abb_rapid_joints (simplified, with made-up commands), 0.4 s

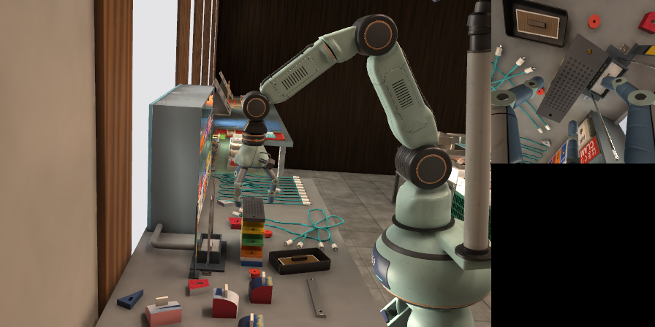R joints -2 14 108 0 49 2, 435 19 168, 0 1 -100, 100 1 0, 99, tips 0 -58 147, 50 29 147, -50 29 147. Torso joints 245. Base. Camera 468 1254 577, -1 -97 -25, -100 0 7
MoveAbsJ [-2.3,14.1,107.6,0.0,49.3,1.6], v10, fine, tool0;
g_MoveTo 99.5;
Set_thumb [0.0,-58.1,147.0];
Set_index [49.9,28.5,146.9];
Set_middle [-50.0,28.8,146.6];
Set_torso [244.8];
Set_base [0.0,0.0,0.0];

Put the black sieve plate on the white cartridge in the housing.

MoveAbsJ [-2.1,16.3,108.9,0.0,45.7,1.5], v80, fine, tool0;
g_MoveTo 89.5;
Set_thumb [0.0,-53.2,147.0];
Set_index [45.0,25.8,146.9];
Set_middle [-43.8,25.5,146.5];
Set_base [-0.1,-0.2,0.0];
